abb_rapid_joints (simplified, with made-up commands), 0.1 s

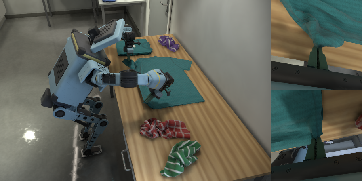R joints -6 127 24 90 133 -104 22, 407 -444 848, -63 8 -77, -14 -99 1, 3. L joints 143 17 -85 104 -70 96 -100, 434 20 905, -5 1 -100, -14 -99 -1, 3. Torso joints 246. Base. Camera -70 -1495 1893, 27 72 -64, 94 -35 0
T_ROB_R: MoveAbsJ [-6.3,126.8,23.6,90.4,132.7,-103.7,22.3], v10, fine, tool0;
T_ROB_R: g_MoveTo 3.3;
T_ROB_L: MoveAbsJ [142.6,17.0,-85.2,103.5,-70.0,96.2,-99.9], v10, fine, tool0;
T_ROB_L: g_MoveTo 3.2;
Set_torso [246.3];
Set_base [0.0,0.0,0.0];

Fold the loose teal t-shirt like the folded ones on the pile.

T_ROB_R: MoveAbsJ [-4.1,124.6,22.2,94.6,131.7,-102.9,24.2], v200, fine, tool0;
T_ROB_R: g_MoveTo 0.0;
T_ROB_L: MoveAbsJ [141.5,18.2,-85.2,110.7,-70.3,94.2,-94.4], v300, fine, tool0;
T_ROB_L: g_MoveTo 0.0;
